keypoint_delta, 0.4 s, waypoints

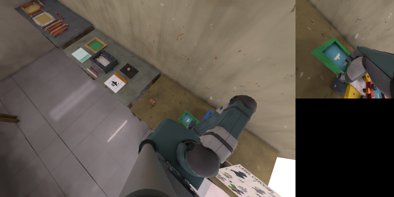R 389 964 94, 4 100 -5, 69 0 73, 20, tips 15 23 124, 15 71 125, 6 43 75. Base. Camera 1913, 0 93 36, 100 0 0

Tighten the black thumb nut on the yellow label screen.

R500511500503501504497501496t500503500i500499500m500500499
